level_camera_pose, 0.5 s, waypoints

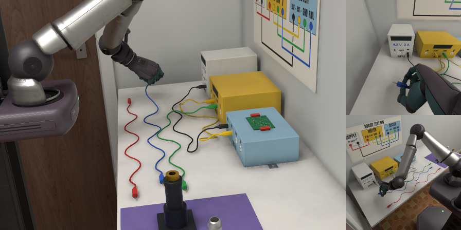R -120 531 1656, 4 83 55, 98 9 -20, 2, tips 18 34 106, 19 58 108, 6 44 64, -10 41 57, -21 41 52. Base. Camera 608, -3 38 93, 100 7 0
R470633664504583555598509480002t500500500i500500500m500500500r500500500l500500500 B500500500

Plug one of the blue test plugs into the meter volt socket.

R482621642521578559583518447000t500503499i500496498m500501500r500501499
